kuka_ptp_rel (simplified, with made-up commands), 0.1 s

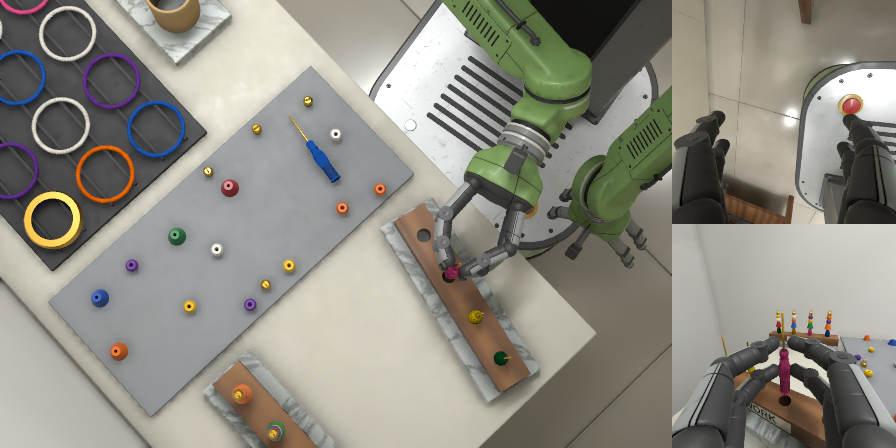R joints -74 -33 32 94 69 80 -26, 398 72 894, 99 12 0, 12 -99 -1, 8, tips 18 -12 147, 18 12 147, -18 13 147, -18 -13 147. L joints -9 -23 1 60 150 50 -81, 140 239 393, -2 20 -98, 0 -98 -20, 126, tips 18 74 147, 18 -74 147, -18 -74 147, -18 74 147. Torso joints 638. Base. Camera 589 38 2146, -11 -9 -99, -59 81 0

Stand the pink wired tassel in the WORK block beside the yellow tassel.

R: GRIP(7.8)
